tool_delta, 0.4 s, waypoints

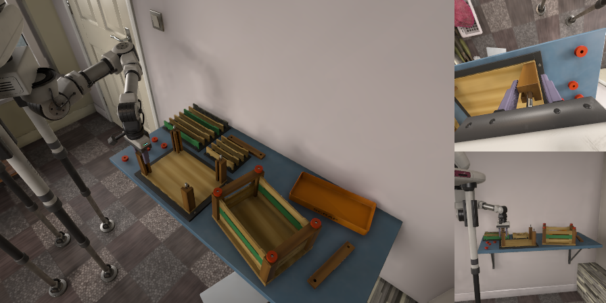R -339 773 748, 0 100 -1, -75 0 66, 44. Base. Camera 873, 0 70 71, 100 -1 0

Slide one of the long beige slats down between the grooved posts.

R486502406500500495477
